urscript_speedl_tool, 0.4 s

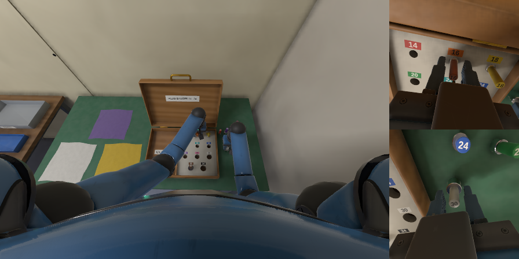R 209 820 341, 0 100 -1, 100 0 -1, 35. L 19 820 432, 0 100 0, 100 0 0, 32. Base. Head 0 60. Camera 874, 0 87 50, 100 0 0

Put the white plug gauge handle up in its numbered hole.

speedl(in_tool([0.001, 0.000, 0.017, 0.00, 0.00, 0.00]), a=5) # right
rq_move(160) # right
speedl(in_tool([0.000, 0.000, 0.000, 0.00, 0.00, 0.00]), a=5) # left
rq_move(169) # left
set_base([0.000, 0.000, 0.000])
set_head([0.00, 0.00])
